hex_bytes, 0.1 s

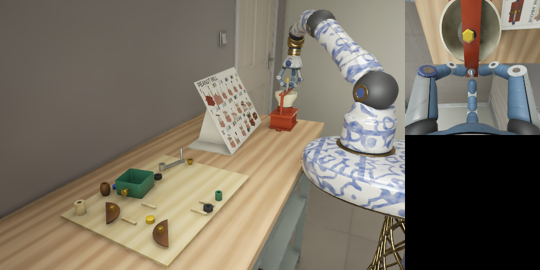R 415 299 1427, -6 100 -4, -52 0 86, 24, tips 0 -20 132, 17 10 133, -17 10 132. Base. Camera 475, -1 35 94, 100 2 0

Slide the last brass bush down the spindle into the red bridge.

80F7F7760800800800D5D800800800800800800800800800800800800
